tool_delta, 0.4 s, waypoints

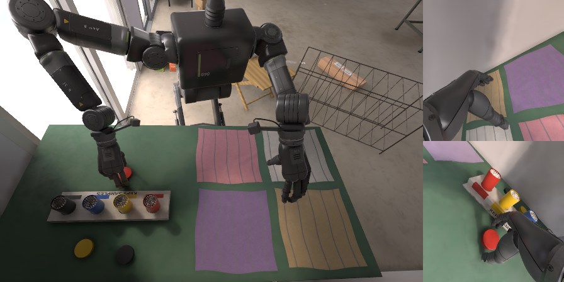R -279 695 307, 0 100 0, 25 0 -97, 70, tips 15 4 125, 23 89 125, 6 89 125, -10 40 67, -22 39 59. L 228 543 229, 0 100 1, -26 -1 97, 96, tips 15 12 123, 21 -106 124, 4 -106 125, -13 -107 122, -28 -104 102. Base. Camera 1529, 5 83 55, 100 -6 0

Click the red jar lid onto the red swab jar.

R500500500500500500488t500505500i500491500m500491500r500500500l500500500 L500500500
